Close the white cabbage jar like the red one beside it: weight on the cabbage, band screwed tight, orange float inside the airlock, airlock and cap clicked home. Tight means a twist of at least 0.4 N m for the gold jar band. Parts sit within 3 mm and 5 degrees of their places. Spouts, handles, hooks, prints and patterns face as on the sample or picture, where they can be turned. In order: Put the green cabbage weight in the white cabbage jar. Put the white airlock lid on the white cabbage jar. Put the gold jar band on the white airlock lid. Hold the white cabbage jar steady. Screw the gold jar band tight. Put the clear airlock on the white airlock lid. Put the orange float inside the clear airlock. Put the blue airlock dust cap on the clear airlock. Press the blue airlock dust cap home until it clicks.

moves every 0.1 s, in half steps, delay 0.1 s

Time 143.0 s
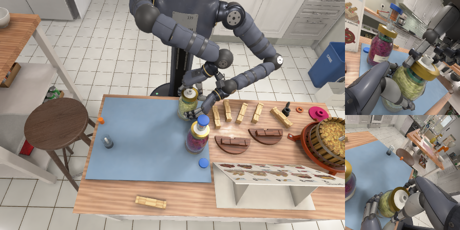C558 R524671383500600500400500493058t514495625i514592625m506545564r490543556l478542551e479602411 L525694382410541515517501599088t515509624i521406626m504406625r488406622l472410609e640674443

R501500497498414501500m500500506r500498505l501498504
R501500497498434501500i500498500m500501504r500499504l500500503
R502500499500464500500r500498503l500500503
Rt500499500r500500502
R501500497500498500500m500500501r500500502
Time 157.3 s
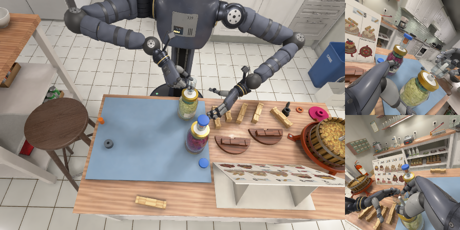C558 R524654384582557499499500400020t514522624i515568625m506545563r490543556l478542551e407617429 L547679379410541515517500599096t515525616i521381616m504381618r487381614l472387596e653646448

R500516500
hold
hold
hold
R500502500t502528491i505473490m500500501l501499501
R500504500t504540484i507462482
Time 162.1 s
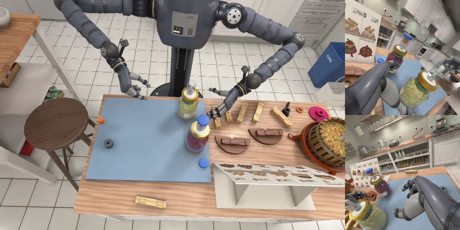C558 R473663378580558488484501401035t516512624i515581625m506544574r490540566l478539559e386617464 L547679379410541515517500599096t515525616i521381616m504381618r487381614l472387596e653646448

R409546489498510501500e486538546
R409546489499510503500e489532543
R410546491501510502500
R410546491501510502500
R409546489499510503500
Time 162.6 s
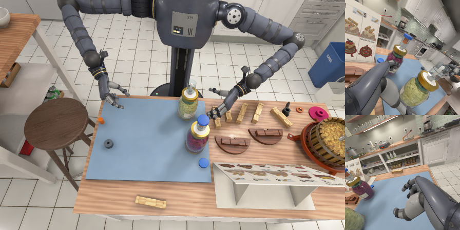C558 R448676375578559480475501403035t516512624i515581625m506544574r490540566l478539559e383626476 L547679379410541515517500599096t515525616i521381616m504381618r487381614l472387596e653646448

R407546490499510503500
R407548490501508502500
R412548490500508500500
R420548489498508501500
R430550491499506503500
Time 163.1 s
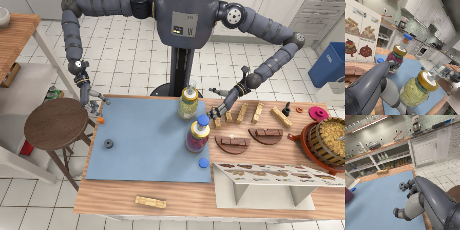C558 R424689371576559473467501406035t516512624i515581625m506544574r490540566l478539559e382634481 L547679379410541515517500599096t515525616i521381616m504381618r487381614l472387596e653646448

R450548492501504502500
R475544494500504500500
R494532496
R499516498
hold
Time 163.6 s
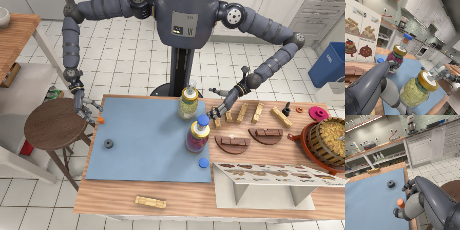C558 R414700370575560471464500407035t516512624i515581625m506544574r490540566l478539559e383640479 L547679379410541515517500599096t515525616i521381616m504381618r487381614l472387596e653646448

hold
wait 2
R505510497t500504500i500496500e502512499
R511520495t500505500i500495500e504522494
R511522495i500495500e504520494
R505516497t500504500i500495500e503514496
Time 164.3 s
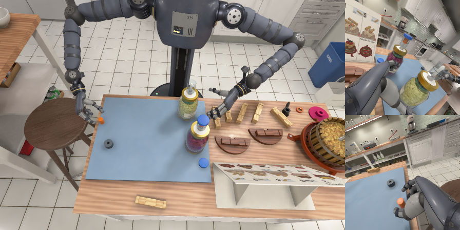C558 R416702369575560471464500407031t516515624i515578626m506544574r490540566l478539559e383643478 L547679379410541515517500599096t515525616i521381616m504381618r487381614l472387596e653646448

R504514498t500504500i500495500e503514496
R504514498i500495500
Rt499504500i499495500
Rt499504500i499495500
Ri500494500
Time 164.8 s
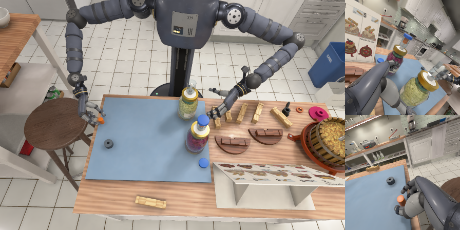C558 R417706368575560471464500407022t516520624i515571626m506544574r490540566l478539559e384646477 L547679379410541515517500599096t515525616i521381616m504381618r487381614l472387596e653646448

Rt500504500i501494500
Rt500504500i501494500
Rt500504500i500494500
Rt500504500i500494500
Rt500504500i500494500
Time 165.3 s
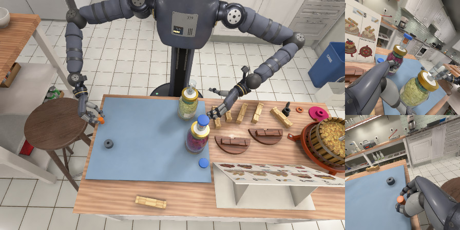C558 R417706368575560471464500407012t515526624i516563626m506544574r490540566l478539559e384646477 L547679379410541515517500599096t515525616i521381616m504381618r487381614l472387596e653646448

Rt500504499i501495498r500500499
Rt501510497i502490496m500500498r500500498l501500498
Rt502517495i503484494m500500497r500500497
Rt502518495i503484494r500500497l501501497 Lt500499501i499502502m500507501r500501500
Rm500500497r500500497 Lt500495503i497506504m500532501r499519504l500505504
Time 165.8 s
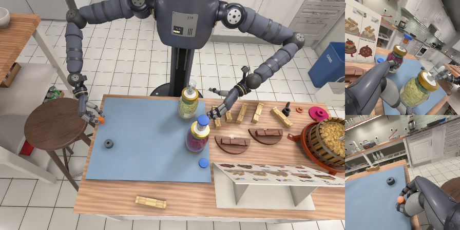C558 R417706368575560471464500407009t515527624i516559625m506544572r490540565l479539558e384646477 L547679379410541515517500599096t515525616i521381616m504381618r487381614l472387596e653646448

Ri502484494m500500497r500500497l501500498 Lt503491506i496510507m501564481r500561493l502538511
Rm500500497r500500497l500500498 Lt500489506i495511506m502564460r502574466l506568493
Rm500500497r500500497l500500498 Lt500491504i497508504r503555451l506566464
Lm502514474r502521460l503536455
Rm500500497r500501497l500501498 Ll501508470
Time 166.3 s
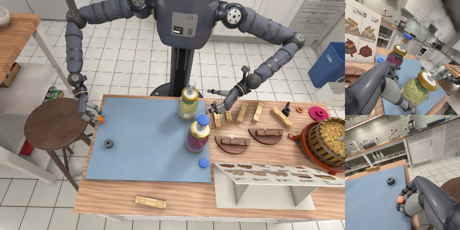C558 R417706368575560471464500407009t515527624i516559625m507544568r490540560l479540554e384646477 L547679379410541515517500599077t516514622i515392623m505453585r489456586l477453591e653646448

Lm500501495l501499489
R500498500m500500497l500501498 L503498496t500490501i500504501r500500498l501500496
R503482501 L513488485496504497500t500482502i500512502m500500499l501500498
R507460501m500501498r499501499l500501499 L527476468494508492500
R523442502500498500500 L540462453489512485500t500487500i500514500
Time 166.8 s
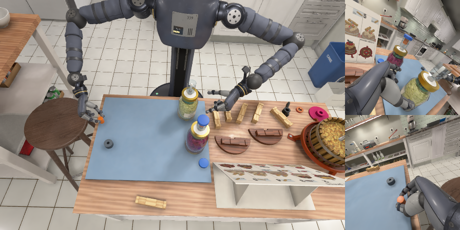C558 R417704368575560471464500407009t515527624i516559625m507544564r491541557l479541552e384645478 L548678377411542516518501598061t516503624i515399625m506456575r490460567l479461560e653646448

R546432505500496500500 L550452441485516483500t500496500i500511500
R566432509500494500500r500502499 L554448435484520479500t499500500i500501500
R579436509500492500500 L555448433481522474500t500493500i500504500m500500499r500500499l500500499
R586442510500492500500 L553450429478524473500t500498500l501500500
R589446511500492500500e501482488 L547456425478526471500t500495500i500507500l500500499
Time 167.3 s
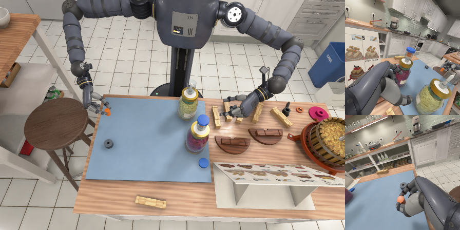C558 R431687370576560474467500405010t515527624i516559625m507545563r490543556l478542551e382635479 L562666362423560522534510593044t515493625i515412626m506456574r490460566l479461560e650649441

R591448511502490499500 L530478418477526469500t500502500i500501500l501500500
R591450511502490499500 L508504413477526469500m500500501
R591448511500490500500 L479532422479528468500l500500501
R591450511499490498500 L456554434478528466500
R591450511499490498500 L444566447476526467500
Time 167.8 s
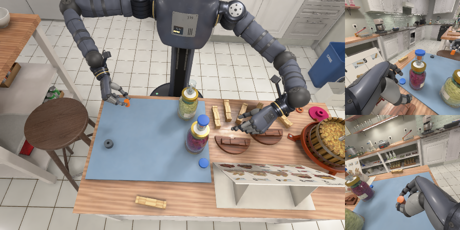C558 R455673374577560481476500403010t515527624i516559625m507545563r490543556l478542551e383632474 L568664340449583523560515578040t515491625i515416625m506456574r490460566l479461559e634652418

R592448512500488500500 L439570454474526468500
R592448512500488500500 L439572458475526470500
R591450511502490499500e518484443 L439572458478524471500
R591450511502490499500e520480438 L440572457479522474500
R591448511500490500500e528482432 L442574461480520476500
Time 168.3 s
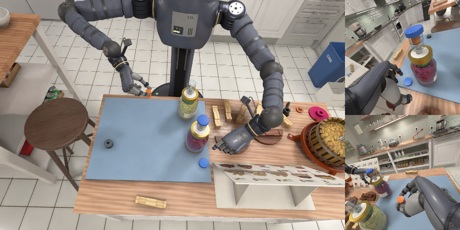C558 R480659377579560489486500401010t515527624i516559625m507545563r490543556l478542551e386629461 L554683326481597512581509558040t515491625i515416625m506456575r490460566l478461560e615654403

R592448512499490498500e532478432 L452570467484518479500
R592450512499490498500 L461562472486514484500
R594450512500490500500 L474552481490508489500
R592452512500492500500 L488542492495504494500
R587460512500494500500 L496524497
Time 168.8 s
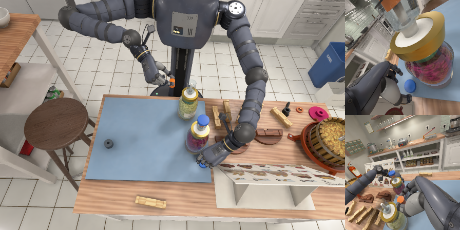C558 R505646381580560496495501400010t515527624i516559625m507545563r490543556l478542551e396623442 L542701317499600501590500544040t515491625i515416625m506456575r490460566l478461560e598657396

R578474510500494500500e551478443 L500508500
R554498508
R531516505
R511516504
R501506502
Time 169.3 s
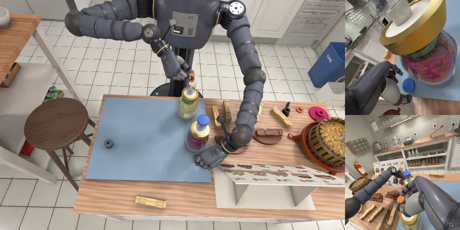C558 R523642383580560500499501400010t515527624i516559625m507545563r490543556l478542551e407620429 L542704317500600500590500544040t515491625i515416625m506456575r490460566l478461560e597658397

hold
R500500500
hold
hold
R503506496501500502500 L499516498t500496500i500505500
R506512495504500503500 L499530498
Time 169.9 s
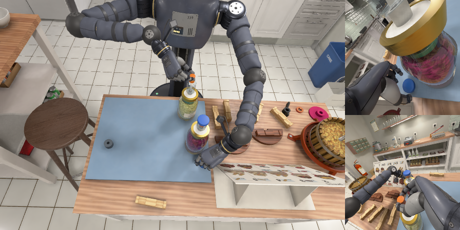C558 R523642383580560500499501400010t515527624i516559625m507545563r490543556l478542551e407621429 L542704317500600500590500544040t515491625i515416625m506456575r490460566l478461560e597658397

R505516496 L499530498t500496500i500505500
R502518499 L500522500t500496500i500505500
R501518502 L500512500i500505500
R499516503 L498504501t500497500i500505500
R500514500 L500500500t500496500i500505500
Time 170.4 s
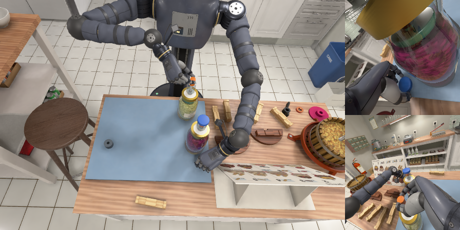C558 R524647383579561501499502400010t515527624i516559625m507545563r490543556l478542551e408623427 L542710316500600500590500544031t515486625i515423625m506456575r490460566l478461560e595660397

R500512500 Lt500496500i500505500
Lt500495500i500505500
Lt500495499i500506499m500500499l501500499
R500500500 Lt500488498i501512497m500500497r500500497l501500497
Lt501482496i502517495
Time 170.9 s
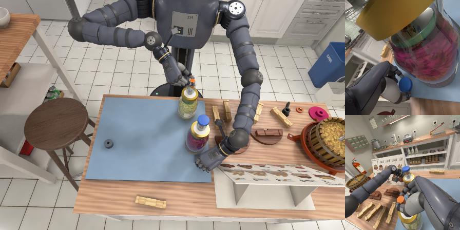C558 R524649383579561501499502400010t515527624i516559625m507545563r490543556l478542551e408625427 L542710316500600500590500544027t515483625i515427626m506456574r490460566l478461560e595660397

Rt501514496i502489496 Li502516496m500500497r500500497
Rt500505499i500496499 Lt501481496i502517496m500500497r500500497l501499497
Rt500499500i500501500 Lm500500497
Rt500497500i500502500 Lm500500497r500500497
Rt500496500i500503500 Lt501482497i502518496m500500497r500499497l500500498
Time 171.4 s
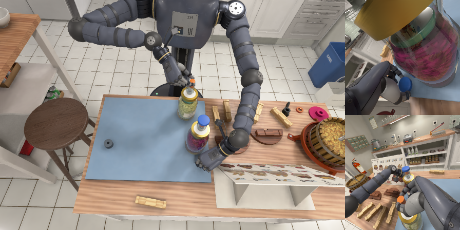C558 R524649383579561501499502400011t515527624i515561625m507545563r490543556l478542551e408625427 L542710316500600500590500544025t515482624i515428625m506456570r490460561l479460555e595660397

Rt500496500i499504500
Rt500495500i499509500m500498503r500498504l501498502 Lm500500497r500499497l500500498
Rt500498500m500499503r500499503l500499503
Rt500500501m500499507r500498507l501498506 Lm500500497r500499498l500499498
Rt500501500m500500506
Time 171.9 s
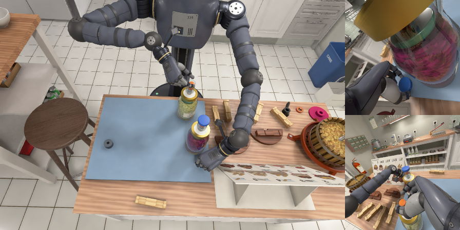C558 R524649383579561501499502400020t515521624i515569625m507544565r490541559l479540553e408625427 L542710316500600500590500544025t515482624i515428625m506456565r490459557l479460553e595660397

R500498500m500500506r500500504l500500503
R500486500m499500505r500500502l500500502 Lm500499499r500499499l500499499
R500474500m499500502r500500502l500500502e501476502
R500474500m500500502
R500480500m500500501r500500502
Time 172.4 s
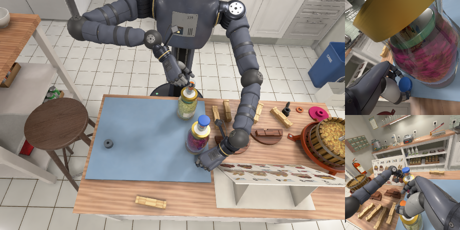C558 R524646383579561501499502400020t515522624i515571625m506543573r490541564l479539558e408623427 L542710316500600500590500544025t515482624i515428625m506455563r490458556l478458551e595660397

R500488500
hold
hold
hold
R479496497t500492500i500509500 L500480500
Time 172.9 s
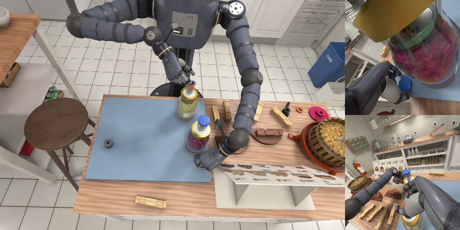C558 R524644383579561501499502400020t515522624i515571625m506543574r490541566l479539559e408621428 L542710316500600500590500544025t515482624i515428625m506455563r490458556l478458551e595660397

R453492493499498498500t500483500i500517500 L500458500
R430486491t500478500i500521500 L498430501e517468494
R417484488499498498500t500484500 L499412503e518460492
R410482487498496496500 L501400502e513456490
R409482485498496496500 L500396500500498500500e508454489
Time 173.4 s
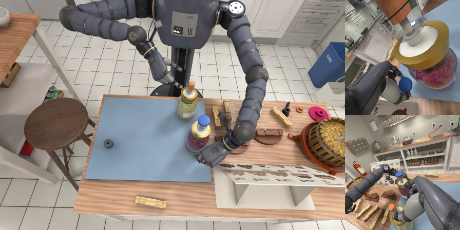C558 R508641380580560501501502400052t515501624i515593626m506543574r490541566l479539559e399620438 L542694316500600500590500544025t515482624i515428625m506455563r490458556l478458551e598654396

R414484487498498496500 L500392500
R426486488 L500392500500498500500
R442488489499498498500 L500392500
R459492493 L499394503500498500500
R479496497 L497396512
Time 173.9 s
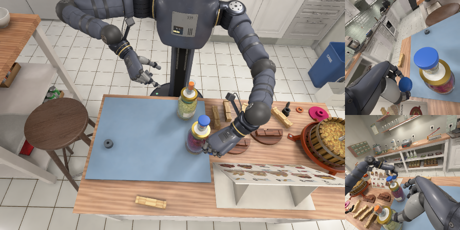C558 R488637377582557502503500400054t515499624i515594626m506543574r490541566l479539559e390623453 L542664316500600499589500545025t515482624i515428625m506455563r490458556l478458551e598641393

R494498501 L494398525502498499500
L487412548502498499500e520462506
L482430570500498500500
L480456589500498500500
L475476598
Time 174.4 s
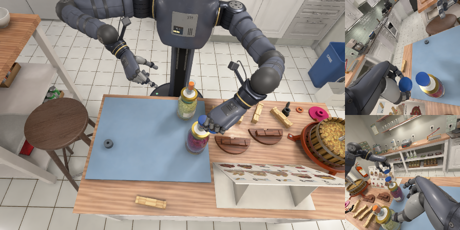C558 R486636376582557502503500400054t515499624i515594626m506543574r490541566l479539559e389623455 L538641329500600499588500547025t515482624i515428625m506455563r490458556l478458551e602630393

L473492603503498501500
L471498604503496501500
L471500604
R500500500 L471502604e523504511
L471504604
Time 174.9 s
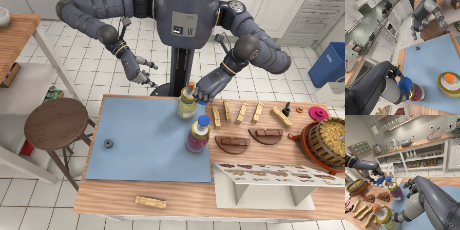C558 R487636376582557502503500400054t515499624i515594626m506543574r490541566l479539559e389623455 L531639357500600499587500549025t515482624i515428625m506455563r490458556l478458551e612634397

L473506603500498500500
L475512593
L480518580
L486528555503500501500
L491534528
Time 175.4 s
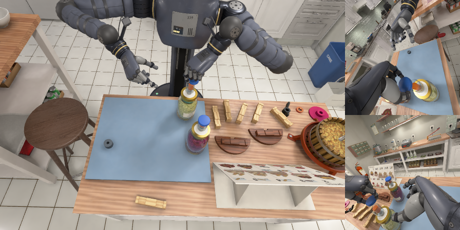C558 R486636376582557502503500400054t515499624i515594626m506543574r490541566l479539559e389623455 L524642382500600499587501550025t515482624i515428625m506455563r490458556l478458551e615634399

L496522511
hold
L500500500
Lt500482496r499499500
hold
hold
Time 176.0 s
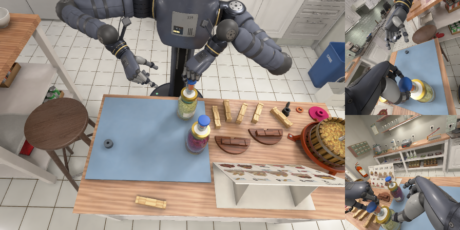C558 R487636376582557502503500400054t515499624i515594626m506543574r490541566l479539559e389623455 L523646384500600500586500550025t515482624i515428625m506455563r490457556l478458551e615637399

hold
L500506500
L499510498
L499514498
L500514500
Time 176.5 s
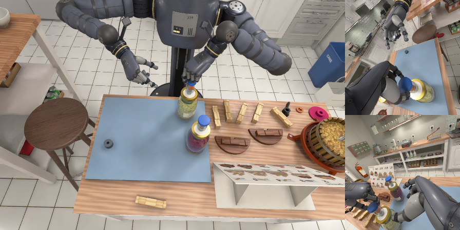C558 R487636376582557502503500400054t515499624i515594626m506543574r490541566l479539559e389623455 L523648384500600500586501550025t514482624i515428625m506455563r489457556l478458551e615638399

L500512500
L500510500
hold
L500502500
hold
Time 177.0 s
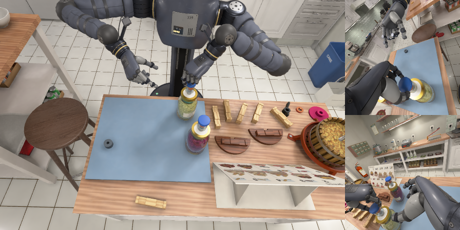C558 R487636376582557502503500400054t515499624i515594626m506543574r490541566l479539559e389623455 L523651384500600500587500550025t514482624i515428625m506455563r489457556l478458551e616639400

hold
Lt501491499i501509499
Lt500501500i500501500
Lt500502500i500499500
Lt500503500i500497500
Lt500503500i500496500
Lt500505500i500493500m500501503r500501502l500501501
Lt500503500m500501507r501503504l501502505
Lm500502507r500501505l500501504
Lm500500506r500501503l501502504
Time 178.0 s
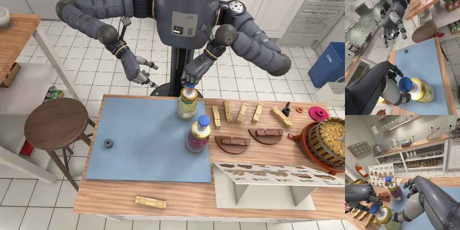C558 R487636376582557502503500400054t515499624i515594626m506543574r490541566l479539559e389623455 L523651384500600500586500550035t514488624i515420625m506456566r490458558l478459552e616639400

Lt501500500m500500505r500499504l501501504
L502490499505500502500l501501504
L502472499515500508500r500499503l500499503
L512466501527500516500m500500501r500500502l500500502
L527478505542500524500
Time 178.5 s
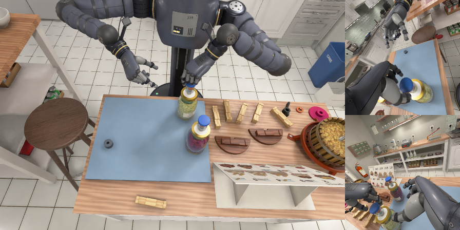C558 R487636376582557502503500400054t515499624i515594626m506543574r490541566l479539559e389623455 L523648384497600505586500550035t515488624i515419625m506457574r490458564l479461558e616639400

L539492508551500529500r500501501
L544502510552500531500r500501501
L534510506548500526500
L516516501539500522500r500501501
L503520496526500514500
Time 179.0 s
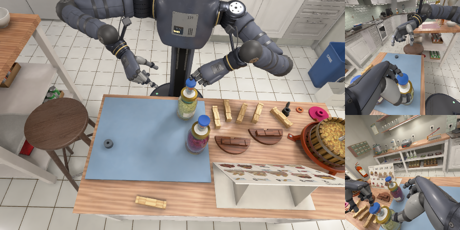C558 R487636376582557502503500400054t515499624i515594626m506543574r490541566l479539559e389623455 L532645387473585545586500550035t515488624i515419625m506457574r490459565l478461560e625648408

L499520498512500508500
L500518500e508504507
L501518502
L499522503i499499500
L499528503
